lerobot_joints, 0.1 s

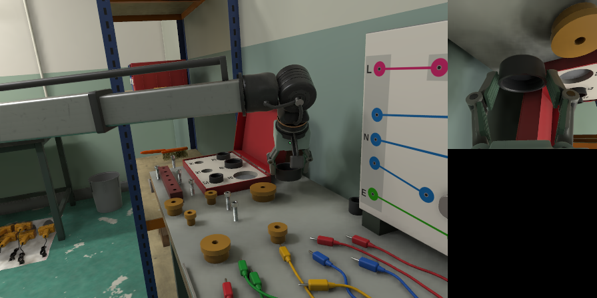R joints 22 92 244 248 30 -92 -89, 976 -252 60, 19 46 -87, -92 38 0, 64. Torso joints 524. Camera 611 -871 310, 30 92 -26, 94 -33 -8
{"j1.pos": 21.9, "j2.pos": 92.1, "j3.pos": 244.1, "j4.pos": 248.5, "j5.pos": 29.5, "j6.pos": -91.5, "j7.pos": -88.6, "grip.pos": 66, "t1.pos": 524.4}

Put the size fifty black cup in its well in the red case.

{"j1.pos": 22.0, "j2.pos": 93.5, "j3.pos": 203.2, "j4.pos": 207.5, "j5.pos": 28.5, "j6.pos": -87.6, "j7.pos": -78.3, "grip.pos": 56, "t1.pos": 524.4}
